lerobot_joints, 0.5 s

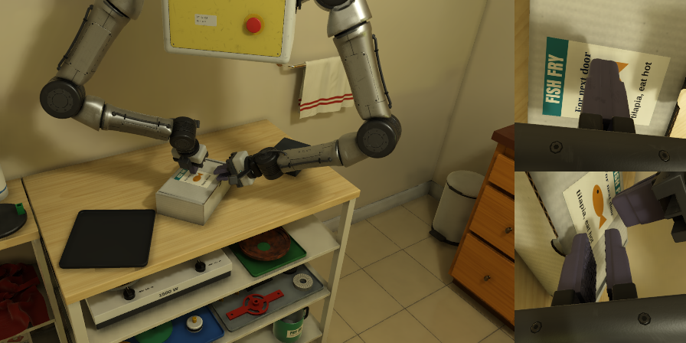R joints -18 30 -70 99 -114 3 15, 43 33 117, 18 89 -43, 8 42 90, 12. L joints -24 36 -68 115 -35 -66 -109, 69 122 110, 42 -6 -91, -20 -98 -2, 0. Torso joints 754. Base. Camera -1137 -192 912, 83 8 -55, 13 -99 5
{"right_j1.pos": -17.7, "right_j2.pos": 29.9, "right_j3.pos": -70.0, "right_j4.pos": 98.8, "right_j5.pos": -113.8, "right_j6.pos": 2.5, "right_j7.pos": 14.7, "right_grip.pos": 13, "left_j1.pos": -23.9, "left_j2.pos": 35.7, "left_j3.pos": -67.6, "left_j4.pos": 115.4, "left_j5.pos": -35.1, "left_j6.pos": -65.9, "left_j7.pos": -108.8, "left_grip.pos": 0, "t1.pos": 754.1, "forward.pos": 0.0, "left.pos": 0.0, "turn_left.pos": 0.0}

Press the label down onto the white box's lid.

{"right_j1.pos": -27.5, "right_j2.pos": 38.9, "right_j3.pos": -55.4, "right_j4.pos": 116.7, "right_j5.pos": -120.8, "right_j6.pos": 13.9, "right_j7.pos": 21.7, "right_grip.pos": 56, "left_j1.pos": -23.6, "left_j2.pos": 34.1, "left_j3.pos": -67.9, "left_j4.pos": 113.3, "left_j5.pos": -35.8, "left_j6.pos": -65.5, "left_j7.pos": -108.5, "left_grip.pos": 0, "t1.pos": 754.0, "forward.pos": 0.0, "left.pos": 0.1, "turn_left.pos": 0.0}
